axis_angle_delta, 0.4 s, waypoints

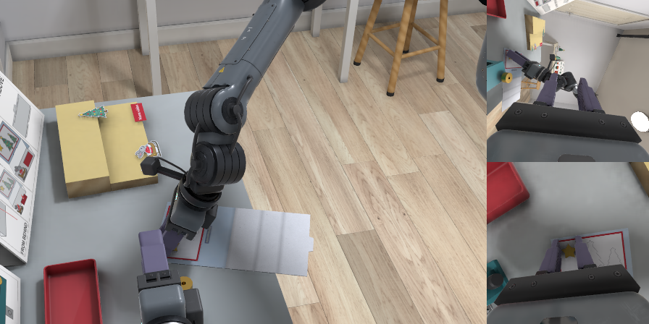R 474 -307 20, 42 -14 -90, -32 -95 0, 29. L 512 -80 241, -1 -100 0, 0 0 100, 41. Camera 550 529 911, -19 -74 -65, -97 23 2

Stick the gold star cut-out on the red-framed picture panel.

right position: 0.0 0.0 0.0; rotation: 1.00 -0.08 0.02 0.5; gripper: 4.4
left position: 0.0 0.0 0.0
